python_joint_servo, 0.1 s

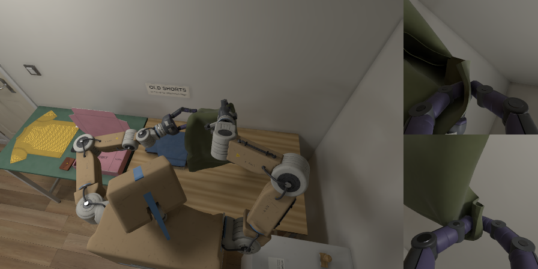R joints 159 22 -108 110 -72 -2 152, 478 -163 1459, 90 4 -43, 37 44 82, 1, tips 0 -4 145, 0 14 147. L joints 91 36 -84 119 9 -25 -48, 459 -23 1428, 52 -82 24, 50 52 69, 0, tips 0 4 147, 0 -11 147. Torso joints 614. Base. Camera -172 -202 2144, 58 14 -80, 18 -98 -5
right.servo_j([2.773, 0.380, -1.878, 1.925, -1.249, -0.040, 2.649])
right.gripper.move(0.001)
right.move_thumb(0.000, -0.004, 0.145)
right.move_index(0.000, 0.014, 0.147)
left.servo_j([1.590, 0.630, -1.465, 2.078, 0.149, -0.443, -0.837])
left.gripper.move(0.000)
left.move_thumb(0.000, 0.004, 0.147)
left.move_index(0.000, -0.011, 0.147)
torso.move(0.614)
base.move(0.000, 0.000, 0.000)

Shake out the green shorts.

right.servo_j([2.764, 0.425, -1.875, 1.953, -1.226, -0.052, 2.615])
right.gripper.move(0.000)
right.move_thumb(0.000, 0.025, 0.125)
right.move_index(0.000, -0.032, 0.114)
left.servo_j([1.718, 0.637, -1.458, 2.098, -0.025, -0.510, -0.765])
left.move_thumb(0.000, -0.028, 0.124)
left.move_index(0.000, 0.034, 0.114)
